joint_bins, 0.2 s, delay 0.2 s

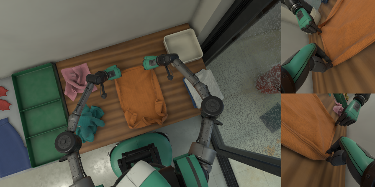R joints 94 44 -104 61 135 -49 -94, 648 -233 25, 30 -1 -96, 9 100 2, 0, tips 5 41 123, 18 51 126, 6 45 62, -10 43 56, -22 42 51. L joints 87 13 -90 52 108 -47 -70, 656 -26 29, 31 -1 -95, 1 100 -1, 0, tips 14 -36 126, 17 -51 125, 6 -45 65, -10 -42 57, -22 -41 52. Torso joints 205. Base. Camera 316 -73 1164, 16 -5 -99, -31 -95 0

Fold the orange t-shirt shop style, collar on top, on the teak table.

128 128 128 128 128 128 128 1 128 128 128 128 128 128 128 128 128 128 128 128 128 128 128 128 128 128 128 128 128 128 0 128 128 128 128 128 128 128 128 128 128 128 128 128 128 128 128 145 128 127
